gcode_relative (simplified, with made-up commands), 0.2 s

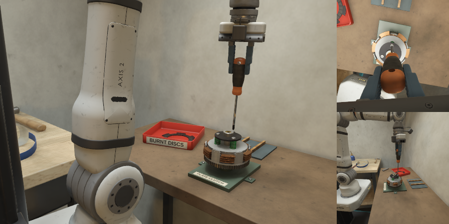R 479 33 295, 1 1 -100, 44 -90 0, 31. Camera -158 -445 384, 61 75 -26, 78 -63 2

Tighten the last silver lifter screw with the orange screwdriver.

G91 G1 X2.1 Y-0.1 Z-0.3 A0.1 B0.0 C25.5 S0.2
